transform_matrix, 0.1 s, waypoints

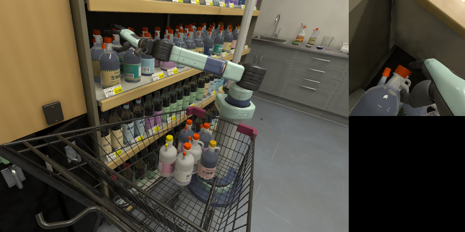R 201 -720 1113, -42 -72 -56, -28 -48 83, 74, tips 16 38 122, 23 117 119, 4 137 116, -15 133 108, -33 115 95. Camera 1114 -529 1311, -85 10 -51, 6 99 9
matrix: 0.864 -0.283 -0.417 0.201 -0.504 -0.481 -0.718 -0.720 0.002 0.830 -0.558 1.113; gripper: 0.074; thumb: 0.016 0.038 0.122; index: 0.023 0.117 0.119; middle: 0.004 0.137 0.116; ring: -0.015 0.133 0.108; little: -0.033 0.115 0.095

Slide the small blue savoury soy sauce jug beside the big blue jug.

matrix: 0.864 -0.283 -0.416 0.204 -0.504 -0.480 -0.718 -0.716 0.003 0.830 -0.558 1.120; thumb: 0.016 0.038 0.121; index: 0.023 0.121 0.117; little: -0.033 0.115 0.094
